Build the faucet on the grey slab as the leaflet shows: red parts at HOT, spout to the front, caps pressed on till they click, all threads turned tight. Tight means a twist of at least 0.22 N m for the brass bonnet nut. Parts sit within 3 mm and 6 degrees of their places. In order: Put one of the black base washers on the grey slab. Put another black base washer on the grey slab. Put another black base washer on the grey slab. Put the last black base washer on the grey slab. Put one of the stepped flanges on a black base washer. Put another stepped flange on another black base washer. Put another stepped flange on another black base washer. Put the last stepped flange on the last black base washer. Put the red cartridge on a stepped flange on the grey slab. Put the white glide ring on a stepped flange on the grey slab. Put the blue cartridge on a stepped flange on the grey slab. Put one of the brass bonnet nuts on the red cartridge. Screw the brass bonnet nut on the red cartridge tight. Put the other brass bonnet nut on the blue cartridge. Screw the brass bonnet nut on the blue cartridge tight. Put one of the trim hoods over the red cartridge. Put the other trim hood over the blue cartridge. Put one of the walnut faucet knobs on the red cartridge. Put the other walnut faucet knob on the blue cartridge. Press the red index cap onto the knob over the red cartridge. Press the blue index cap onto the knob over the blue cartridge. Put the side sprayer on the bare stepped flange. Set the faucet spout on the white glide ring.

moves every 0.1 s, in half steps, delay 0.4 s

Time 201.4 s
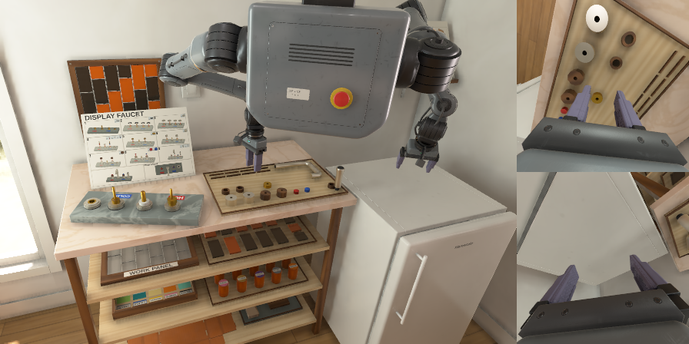C528 R648647536511588545403500524094e613521538 L504663557500600500445500583044e433569550

L508544506502502499500
L501524502
hold
L500500500
L500500500
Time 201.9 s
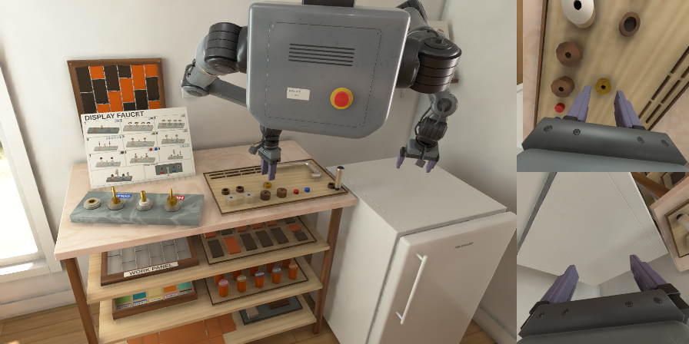C528 R648647535511589545403500524094e613521538 L517677565500600499450501587044e450578555

L500504500
L500516500
L500530500
L500534500
L501530502500500500460e511508501
L500518500500500500460
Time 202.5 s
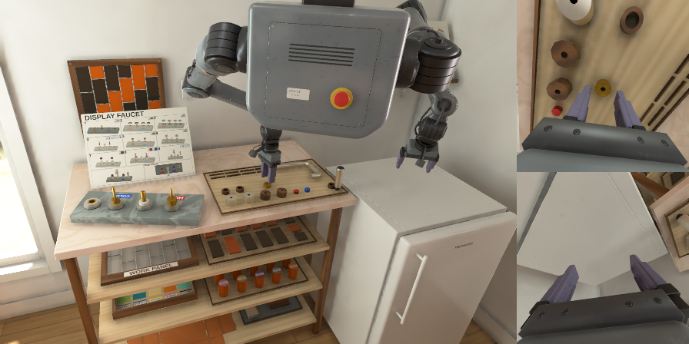C528 R648647536511588545403500524094e613521538 L517681565500600500451500587044e451580555

L500506500500500500460
hold
hold
L500500500500500500490
L500500500500500500490
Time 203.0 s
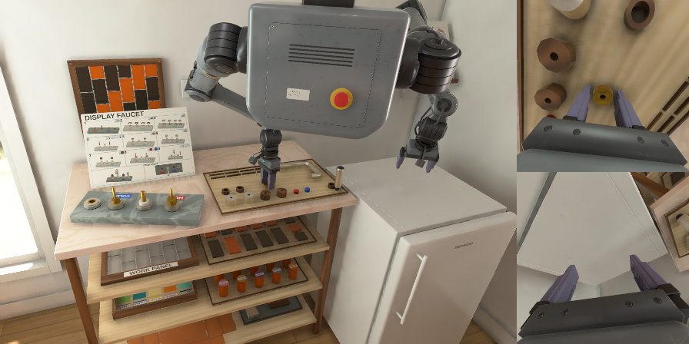C528 R648647536511589545403500524094e613521538 L517688565500600500451500587044e453582554

L500500500500500500490
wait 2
L497476499500496500500
L493448498500490500500
L485424499500482500500
L477408493500474500500
L466406488500470500500e455446505
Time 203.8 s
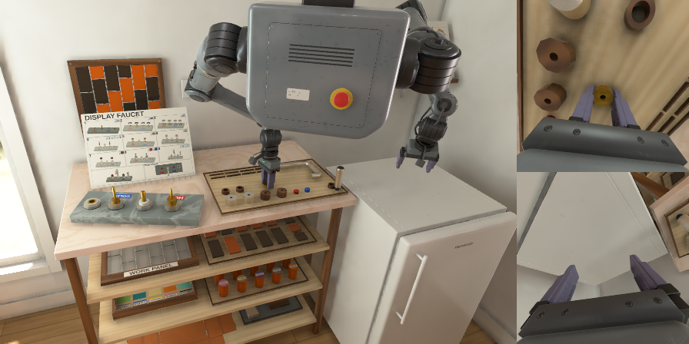C528 R648647536511589545403500524094e613521538 L517688565500600500451500587034e453582554

L453412486498470501500e453424510
L433430478498470501500e437426494
L416452470498468501500e421450466
L406474465498468501500e412466446
L402490466500470500500e412470433
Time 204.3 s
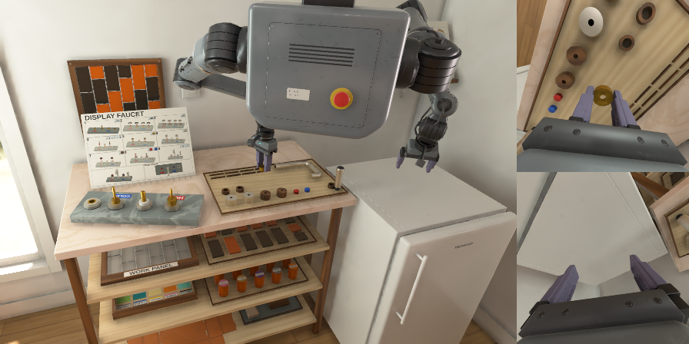C528 R648647535511589545403500524094e613521538 L510665563500600501433500574034e443573555

L400496467500470500500e415470423
L400498467500468500500
L400498467500468500500
L400498467498470501500
L402498466500470500500
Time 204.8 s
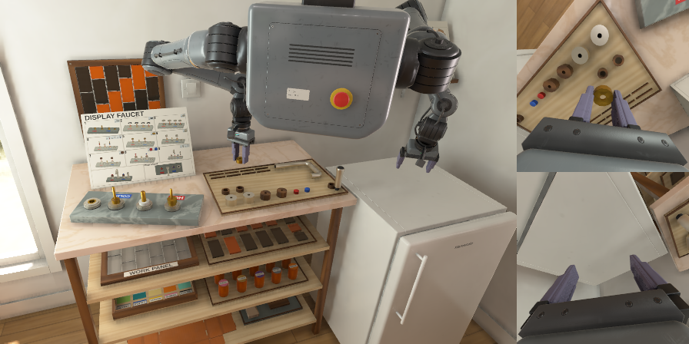C528 R648647536511588545403500524094e613521538 L486655555500600500414500551034e421559544

L402498466500470500500
L399498465500470500500
L400498467500468500500
L402498466500468500500
L400498467500470500500
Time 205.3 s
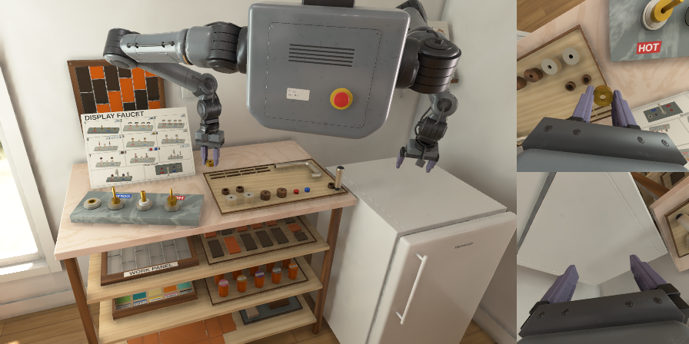C528 R648647536511588545403500524094e613521538 L461655546500600500403500526034e402548519

L400498467500470500500
L400496467500470500500
L402496466501470502500e502470442
L402498466501468502500
L402498466500468500500
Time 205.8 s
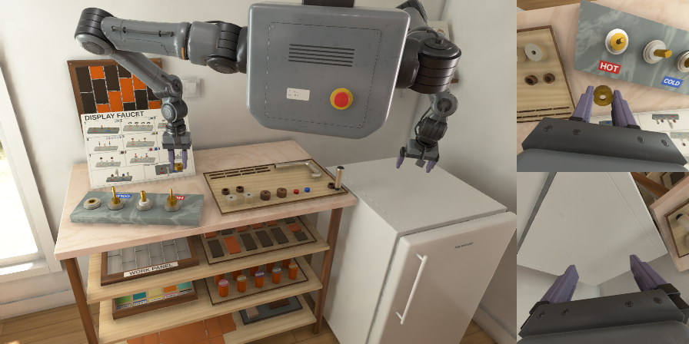C528 R648647536511589545403500524094e613521538 L430654536500600500400500493034e396534496

L400498467500470500500
L400498467500470500500
L402498466500470500500
L409500470501472502500e501502485
L423506473501476502500e499510492
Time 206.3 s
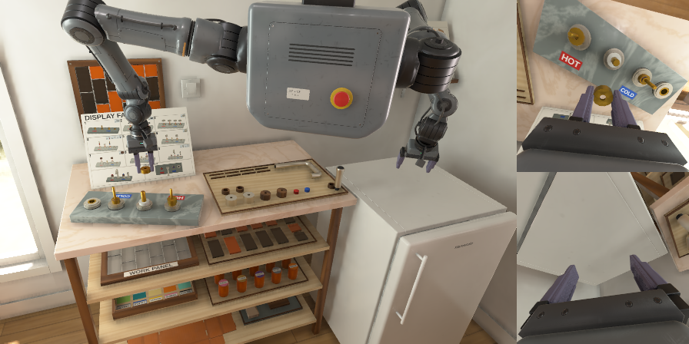C528 R648647536511588545403500524094e613521538 L402653526500600500407500463034e396525481

L452520485500486500500
L481528494
L496520499
hold
hold
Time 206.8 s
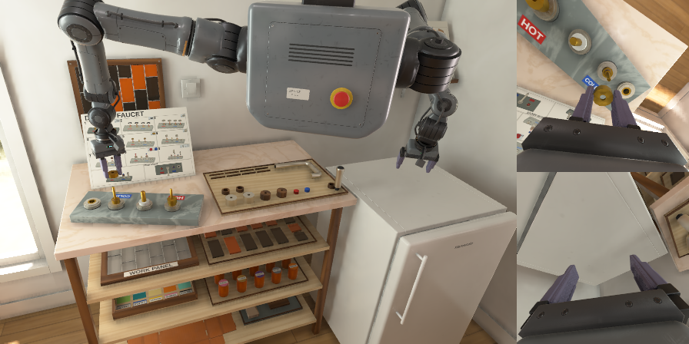C528 R648647536511589545403500524094e613521538 L377654518500600500419500441034e397524477

hold
L513510487
L521520474
L516526480
L504526492
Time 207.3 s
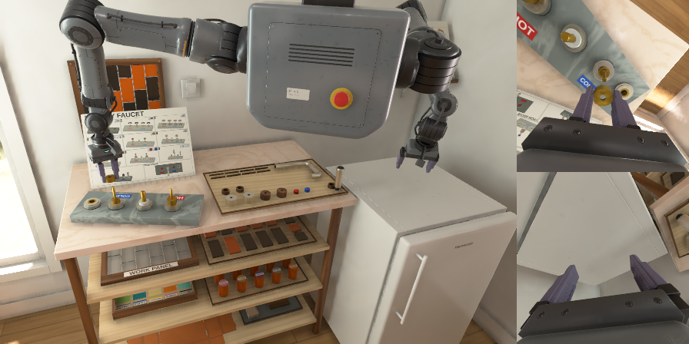C528 R648647536511589545403500524094e613521538 L376658517500600500420500441034e396526479

L500516500
hold
hold
hold
L500502500
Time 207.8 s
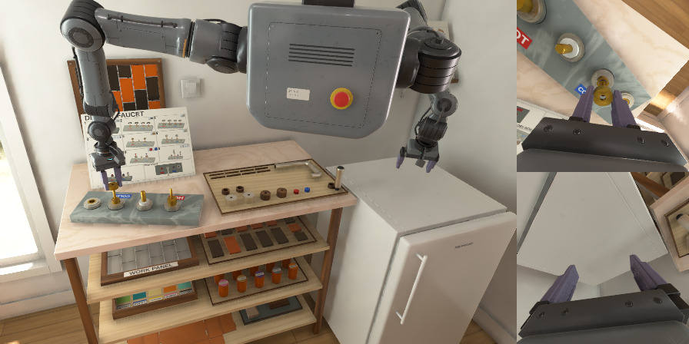C528 R648647536511588545403500524094e613521538 L379664514500600500419500441034e396528480

L500506500
L501508502
L500508500
L499510498
L500510500
L501510502
